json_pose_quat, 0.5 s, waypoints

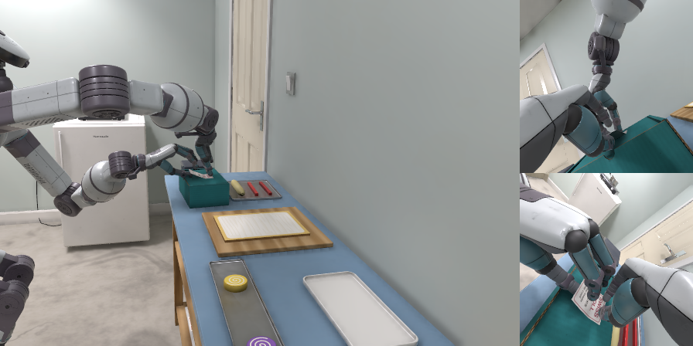R 852 -76 107, 25 -4 -97, 13 99 -1, 2, tips 22 41 153, 24 74 155, 9 54 93. L 782 -81 118, 84 -2 -54, -54 1 -84, 18, tips 21 -37 153, 30 -75 155, 6 -75 154. Base. Camera 459 -1631 531, 35 90 -26, 94 -35 3
{"right": {"position": [0.852, -0.076, 0.107], "rotation": [0.125, 0.062, 0.990, -0.012], "gripper": 0.002, "thumb": [0.022, 0.041, 0.153], "index": [0.024, 0.074, 0.155], "middle": [0.009, 0.054, 0.093]}, "left": {"position": [0.782, -0.081, 0.118], "rotation": [0.333, -0.613, 0.628, -0.345], "gripper": 0.018, "thumb": [0.021, -0.037, 0.153], "index": [0.030, -0.075, 0.155], "middle": [0.006, -0.075, 0.154]}, "base": [0.000, 0.000, 0.000]}

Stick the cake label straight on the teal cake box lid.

{"right": {"position": [0.853, -0.077, 0.094], "rotation": [0.122, 0.061, 0.990, -0.019], "gripper": 0.007, "index": [0.023, 0.084, 0.156]}, "left": {"position": [0.770, -0.081, 0.118], "rotation": [0.320, -0.620, 0.635, -0.333], "gripper": 0.014, "thumb": [0.021, -0.041, 0.153]}}
